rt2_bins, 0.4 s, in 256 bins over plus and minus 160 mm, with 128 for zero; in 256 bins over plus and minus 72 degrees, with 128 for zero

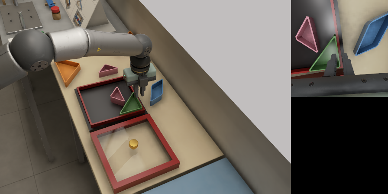R 714 43 72, 2 1 -100, 100 -9 2, 13. Camera 360 -664 853, 33 62 -71, 90 -43 5

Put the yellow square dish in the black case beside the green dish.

0 151 197 130 140 122 95 195
